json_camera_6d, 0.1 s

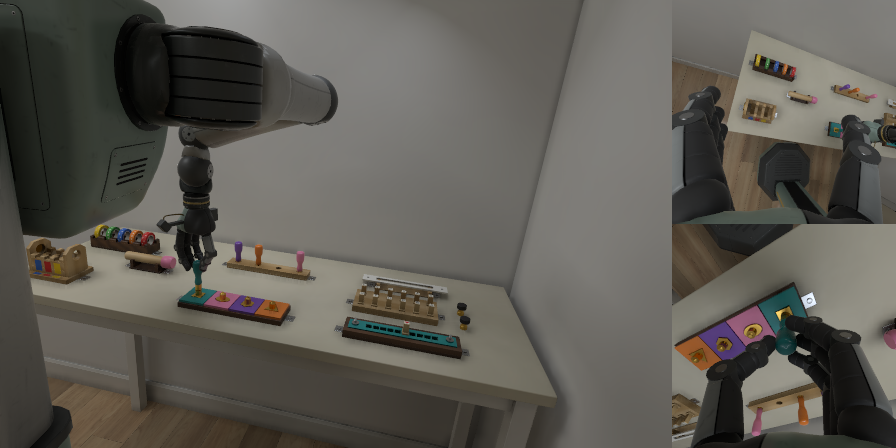R -340 97 953, -8 95 31, -84 -24 49, 18, tips 0 -17 145, 23 11 145, 0 19 147, -23 11 145. L -734 -262 874, 17 56 81, 98 -13 -11, 126, tips 0 76 145, 23 -74 147, 0 -74 147, -23 -74 147. Base. Camera 520, 9 -95 -30
{"right": {"position": [-0.340, 0.097, 0.953], "rotation": [-0.540, 0.219, -0.812, -0.837, -0.236, 0.493], "gripper": 0.018, "thumb": [0.000, -0.017, 0.145], "index": [0.023, 0.011, 0.145], "middle": [0.000, 0.019, 0.147], "ring": [-0.023, 0.011, 0.145]}, "left": {"position": [-0.734, -0.262, 0.874], "rotation": [-0.045, -0.814, 0.579, 0.984, -0.135, -0.114], "gripper": 0.126, "thumb": [0.000, 0.076, 0.145], "index": [0.023, -0.074, 0.147], "middle": [0.000, -0.074, 0.147], "ring": [-0.023, -0.074, 0.147]}, "base": [0.000, 0.000, 0.000]}

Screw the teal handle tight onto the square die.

{"right": {"position": [-0.340, 0.098, 0.952], "rotation": [-0.870, 0.078, -0.487, -0.486, -0.312, 0.817], "gripper": 0.003, "thumb": [0.000, -0.009, 0.142], "index": [0.023, 0.011, 0.145], "middle": [0.000, 0.007, 0.143], "ring": [-0.023, 0.011, 0.145]}, "left": {"position": [-0.735, -0.262, 0.874], "rotation": [-0.044, -0.815, 0.578, 0.984, -0.134, -0.113], "gripper": 0.126, "thumb": [0.000, 0.076, 0.145], "index": [0.023, -0.074, 0.147], "middle": [0.000, -0.074, 0.147], "ring": [-0.023, -0.074, 0.147]}, "base": [0.000, 0.000, 0.000]}
